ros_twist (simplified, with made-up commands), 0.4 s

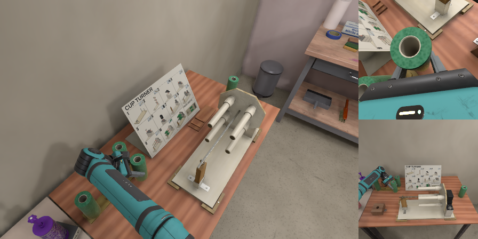R 659 -421 112, -52 -47 -71, -67 74 0, 54. Base. Camera 373 -38 948, 19 -63 -76, -95 -31 2

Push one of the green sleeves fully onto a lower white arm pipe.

twist: {linear: {x: 0.000, y: 0.000, z: 0.007}, angular: {x: 0.00, y: 0.00, z: 0.00}}
gripper: {position: 0.053}
cmd_vel: {linear: {x: 0.000, y: 0.000}, angular: {z: 0.000}}
